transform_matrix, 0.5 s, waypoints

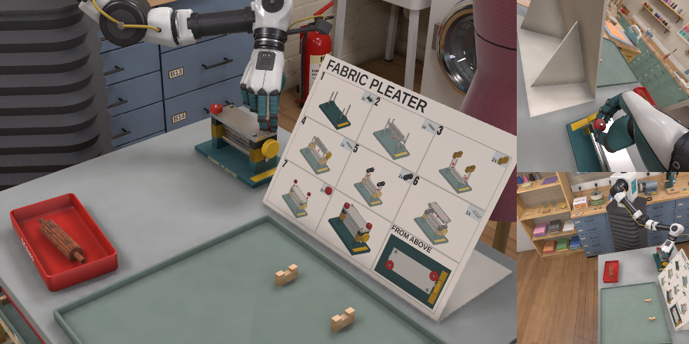R 536 -414 112, 1 0 -100, -27 -96 0, 17, tips 16 32 123, 24 64 125, 6 64 124, -10 43 55, -22 42 50. Base. Camera 434 -1702 786, 5 85 -52, 100 -6 0
matrix: 0.964 -0.266 0.006 0.536 -0.266 -0.964 -0.003 -0.414 0.006 0.001 -1.000 0.112; gripper: 0.017; thumb: 0.016 0.032 0.123; index: 0.024 0.064 0.125; middle: 0.006 0.064 0.124; ring: -0.010 0.043 0.055; little: -0.022 0.042 0.050
base: 0.000 0.000 0.000

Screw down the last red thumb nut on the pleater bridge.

matrix: 1.000 0.013 -0.001 0.534 0.013 -1.000 0.000 -0.414 -0.001 0.000 -1.000 0.114; gripper: 0.025; thumb: 0.016 0.027 0.124; index: 0.024 0.068 0.125; middle: 0.006 0.068 0.124; ring: -0.010 0.044 0.055; little: -0.021 0.041 0.051
